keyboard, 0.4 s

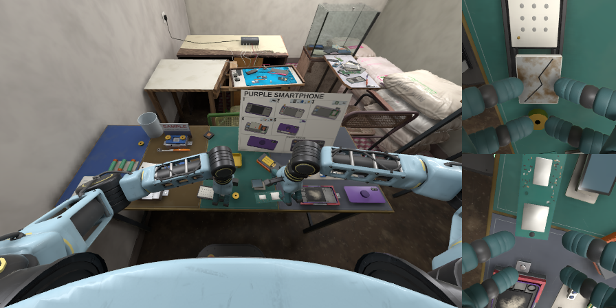R 187 547 220, -1 100 2, -27 -2 96, 35, tips 19 -26 110, 19 25 110, -19 26 111, -19 -26 111. L -26 571 219, 0 100 0, 17 0 99, 22, tips 19 19 109, 19 -20 109, -19 -12 106, -19 13 105. Base. Head 0 55. Camera 595, 0 82 57, 100 0 0

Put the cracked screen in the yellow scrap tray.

R> a26 r7 w18 q29 x1 index 0 -1 1 L> d16 r18 w84 q5 x15
